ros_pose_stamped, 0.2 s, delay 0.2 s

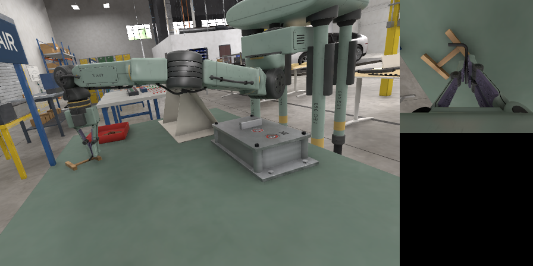R 779 -310 899, 0 0 -100, -85 53 0, 5. Base. Camera 941 471 1139, -60 -74 -30, -75 65 -12
pose: {position: {x: 0.7791, y: -0.3096, z: 0.8991}, orientation: {x: 0.482, y: -0.876, z: 0.000, w: 0.000}}
gripper: {position: 0.0047}
base: {forward: 0.0000, left: 0.0000, turn_left: 0.000}

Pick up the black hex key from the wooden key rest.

pose: {position: {x: 0.7992, y: -0.3178, z: 0.8990}, orientation: {x: 0.173, y: -0.985, z: 0.000, w: 0.001}}
gripper: {position: 0.0002}
base: {forward: 0.0000, left: 0.0002, turn_left: 0.000}
